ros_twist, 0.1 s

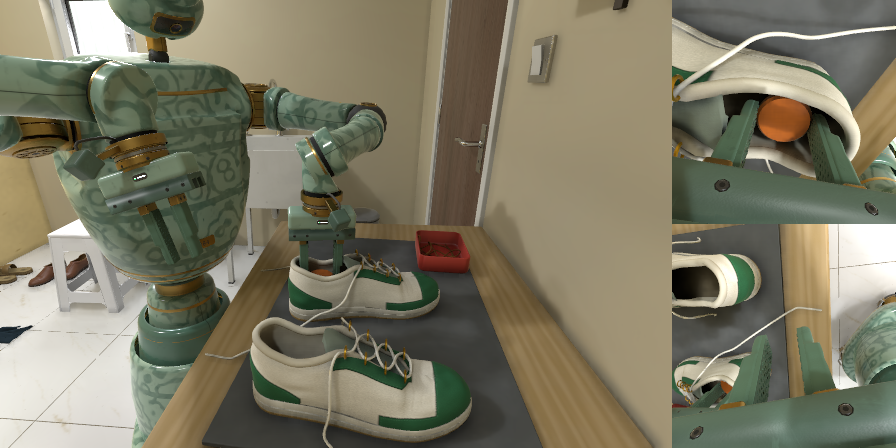R 435 -181 194, 31 8 -95, -72 -63 -29, 24. L 489 33 86, -2 -2 -100, -68 -73 3, 45. Base. Camera 871 -385 406, -59 72 -37, 77 64 0

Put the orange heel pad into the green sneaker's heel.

right_twist: {linear: {x: 0.000, y: 0.000, z: 0.000}, angular: {x: 0.00, y: 0.00, z: 0.00}}
right_gripper: {position: 0.024}
left_twist: {linear: {x: 0.000, y: 0.000, z: -0.066}, angular: {x: -0.09, y: 0.10, z: 0.00}}
left_gripper: {position: 0.041}
cmd_vel: {linear: {x: 0.000, y: 0.000}, angular: {z: 0.00}}
